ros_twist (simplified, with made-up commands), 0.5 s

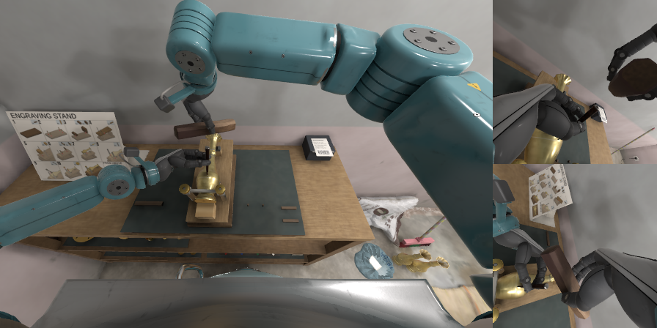R 464 105 356, 0 -22 -97, 78 61 -14, 29, tips 15 25 124, 23 69 125, 7 69 125. L 426 122 254, 1 -99 -13, -93 -6 37, 4, tips 15 -37 124, 24 -56 126, 6 -56 125. Base. Head 0 52. Camera 112 0 641, 61 0 -79, 0 -100 0

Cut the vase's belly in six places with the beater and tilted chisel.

right_twist: {linear: {x: 0.000, y: -0.001, z: -0.001}, angular: {x: 0.00, y: 0.00, z: 0.00}}
right_gripper: {position: 0.014}
right_thumb: {thumb_x: 0.000, thumb_y: 0.000, thumb_z: 0.000}
right_index: {index_x: 0.000, index_y: 0.000, index_z: 0.000}
right_middle: {middle_x: 0.000, middle_y: 0.000, middle_z: 0.000}
left_twist: {linear: {x: 0.002, y: 0.000, z: -0.009}, angular: {x: 0.00, y: 0.01, z: 0.00}}
left_gripper: {position: 0.000}
left_thumb: {thumb_x: 0.000, thumb_y: 0.000, thumb_z: 0.000}
left_index: {index_x: 0.000, index_y: 0.000, index_z: 0.000}
left_middle: {middle_x: 0.000, middle_y: 0.000, middle_z: 0.000}
cmd_vel: {linear: {x: 0.000, y: 0.000}, angular: {z: 0.000}}
head: {pan: 0.00, tilt: 0.00}
